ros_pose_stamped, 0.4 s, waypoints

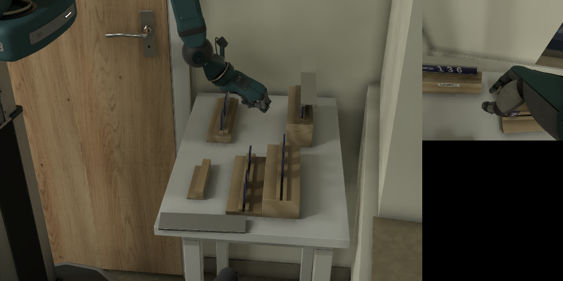R 588 242 134, 8 51 -86, 96 -26 -7, 14, tips 15 26 124, 15 68 126, 6 43 74. Camera 863 -1126 884, -24 82 -52, 96 27 -2
pose: {position: {x: 0.5876, y: 0.2419, z: 0.1340}, orientation: {x: -0.771, y: -0.578, z: -0.189, w: 0.187}}
gripper: {position: 0.0140}
thumb: {thumb_x: 0.0148, thumb_y: 0.0264, thumb_z: 0.1241}
index: {index_x: 0.0151, index_y: 0.0676, index_z: 0.1256}
middle: {middle_x: 0.0062, middle_y: 0.0432, middle_z: 0.0738}

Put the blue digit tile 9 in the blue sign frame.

pose: {position: {x: 0.6741, y: 0.1570, z: 0.1271}, orientation: {x: -0.786, y: -0.526, z: -0.299, w: 0.127}}
gripper: {position: 0.0138}
thumb: {thumb_x: 0.0147, thumb_y: 0.0265, thumb_z: 0.1241}
index: {index_x: 0.0150, index_y: 0.0673, index_z: 0.1255}
middle: {middle_x: 0.0061, middle_y: 0.0434, middle_z: 0.0739}
